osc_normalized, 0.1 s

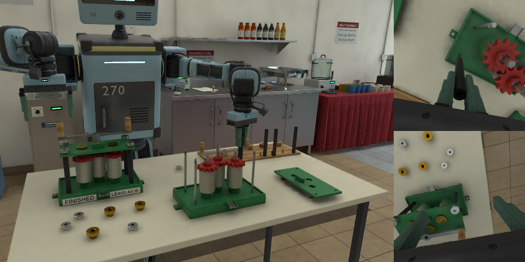R 442 -303 327, 0 1 -100, -1 -100 -1, 110. L 528 328 190, 0 0 -100, 25 -97 0, 16. Base. Camera 1473 -272 540, -88 39 -27, 40 91 1

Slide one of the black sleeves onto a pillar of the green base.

[0.000, 0.000, 0.000, 0.000, 0.000, 0.000, -1.00, -0.002, -0.001, -0.083, 0.000, 0.000, 0.000, 1.00, 0.000, 0.000, 0.000]
